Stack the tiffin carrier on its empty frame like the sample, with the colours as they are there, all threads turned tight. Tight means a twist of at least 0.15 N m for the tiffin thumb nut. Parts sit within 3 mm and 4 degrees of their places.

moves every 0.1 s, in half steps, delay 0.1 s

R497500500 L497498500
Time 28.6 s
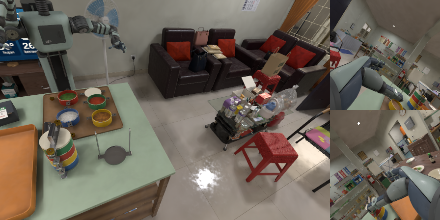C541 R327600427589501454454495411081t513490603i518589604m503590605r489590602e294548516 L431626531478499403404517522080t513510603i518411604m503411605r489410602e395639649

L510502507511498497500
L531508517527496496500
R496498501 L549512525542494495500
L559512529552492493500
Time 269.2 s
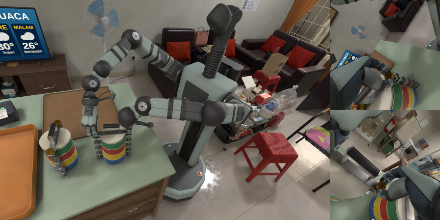C541 R443646368500600500490500400018t511525604i520555605m505557605r491534550e470574455 L479647377500600500508500400019t514477604i520445605m505445605r492466550e547587359

R503498497501530501500t503514496i499493498m500493498r500501498 L504498499499532501500t498494498i499502499
R503498497500510500500t503513496i499494498 Lt498495499m500502499
Rt502511497i499496499m500496499r500501498 L504498501500500500500t498494499m500503499
Rt502509498i499498500 Lt499492498i500505499m500504498r500499500
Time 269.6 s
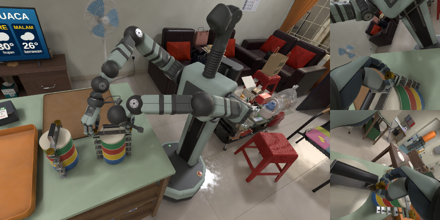C541 R443646368500600500470500404018t512524604i520554605m505556605r491535548e472573454 L479647376499600500487500401019t513477604i520444605m505444605r492465548e544588363

Rt502506498m500498499 Lt499493498i500504499m500504499
Rt501502500i500499500m500499500r500500501 Lt500497499i500501500m500501500
R503498500500498500500t500501500i500500499m500500499r500499501 L503498500500498500500t500501500i500499500m500499500r500501500
R503498500500480500500t500500499m500501500 L503498500500480500500i500498500m500499500
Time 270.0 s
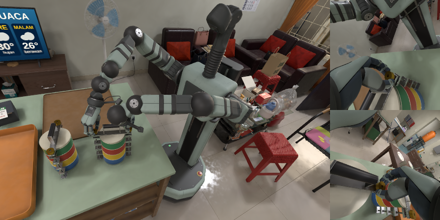C541 R443646367500600500471499404020t512523605i520555605m506556605r491535547e472573455 L479647377500600500488500401020t513477604i520445605m505445605r492464548e544588363

R504500501500456500500t500500499i500501500m500501500 L503500500500456500500t500501500m500499500
R503500500500428500500i500501500m500502500 L504502501500428500500t500501500i499498500m500498500
R500498500500408500500t500498500i500503500m500503500 L506500500501408499500t500503500i499497500m500497500e563518413
R500498500500400500500t499497500 L506498497501400499500m500497500
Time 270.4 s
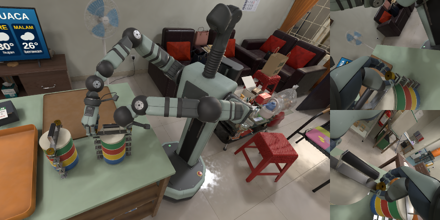C541 R443646368500600500512500401023t512521604i520556605m506558605r491535548e468578453 L479648377500600500529500404024t513480604i520442605m505443605r492465548e555588348

R501500501500402500500 L504498499500402500500t500502500i500499500
R503498503500420500500t500498500i500502500r500500503 L501496501500420503500r500501503
R504498504500442500500r500499505 L501496501500442503500i501500500m500499500r500501505
R504498504501468499500m500501500 L503498503500468500500r500501505
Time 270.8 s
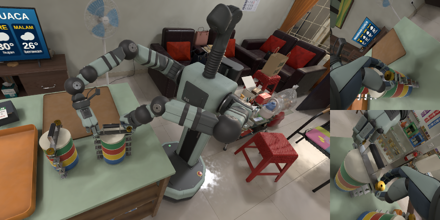C541 R443646367499600499571500429028t512519604i520559605m506560605r491534549e467589441 L479647376499600500582501443029t513482604i519440605m505440605r492466550e564591339

Ri500501501r500500504 Lt499500500i500499500r500500504
R504500501500500500500r500500503
Lr500500502
R503498503
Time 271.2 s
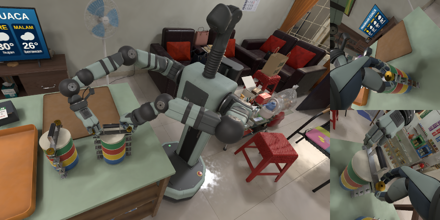C541 R443646367500600500577500436029t512518604i520560605m506561605r491534554e467590439 L479647377500600500587500450030t513482604i520440605m505439605r492466554e564590340

hold
hold
Rt501502501i500495500m500497501 Lt500496500i500502500m500504500
R503498500501498501500t501504501m500496501 L503500497499498499500t500495500i500504500m500505500
R503498500501500501500m500495500 Lt500495500m500505500
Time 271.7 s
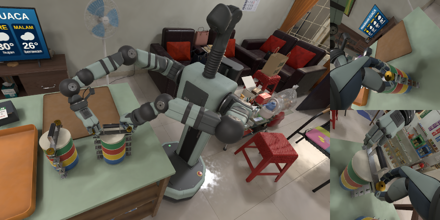C541 R443646368500600500577500436025t512520605i520557606m506558606r491534555e467590439 L479647376500600500587500450024t512479604i520441605m505442605r492466555e564590340

R504498501t500504499i500497499m500498499 L503498500500502500500i500504500
Rt501508497i499494498m500496498r500500499 Lt501495499i500502500m500503499r500500499
R503498503500502500500t501511497i499493498m499496498r500500497 L504498501500502500500t501490497i500504499m500505498r500500498
R503498503500520500500t501512497i499493498m499495498 L504498501500520500500r500500497
